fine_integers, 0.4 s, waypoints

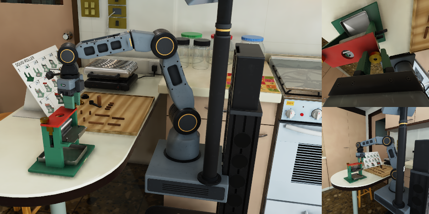R 467 149 964, 0 1 -100, -12 -99 0, 29. Base. Camera -53 1248 1436, 15 -91 -38, -98 -18 2
46715,14871,96399,-31306,1918,44,2859,0,0,0

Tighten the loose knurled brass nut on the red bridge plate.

46715,14895,96392,-27889,14631,-6,2056,4,0,-7
